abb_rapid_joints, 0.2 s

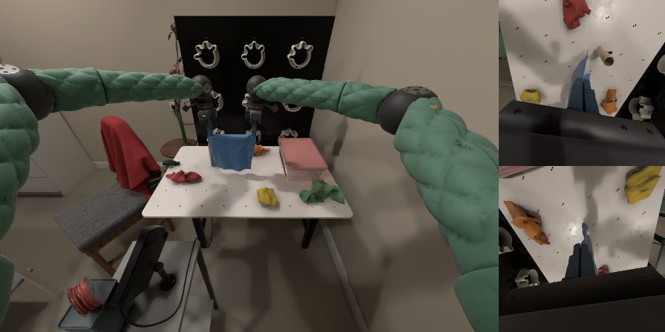R joints 98 18 -99 70 -79 84 140, 945 12 244, 0 6 -100, -100 -4 0, 2. L joints 107 34 -112 79 -72 78 131, 937 219 244, 0 -6 -100, 100 3 0, 2. Torso joints 643. Base. Head 2 36. Camera 155 5 636, 80 3 -60, 4 -100 0
T_ROB_R: MoveAbsJ [98.3,17.6,-98.6,70.2,-78.9,84.0,139.6], vmax, fine, tool0;
T_ROB_R: g_MoveTo 1.7;
T_ROB_L: MoveAbsJ [106.9,34.4,-112.4,78.6,-71.9,78.0,131.5], vmax, fine, tool0;
T_ROB_L: g_MoveTo 1.8;
Set_torso [642.8];
Set_base [0.0,0.0,0.0];
Set_head [2.0,36.1];

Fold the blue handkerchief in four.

T_ROB_R: MoveAbsJ [98.3,17.6,-98.7,70.1,-79.0,84.1,139.6], vmax, fine, tool0;
T_ROB_R: g_MoveTo 0.0;
T_ROB_L: MoveAbsJ [106.9,34.4,-112.4,78.5,-71.9,78.1,131.5], vmax, fine, tool0;
T_ROB_L: g_MoveTo 2.9;
Set_head [1.9,36.0];
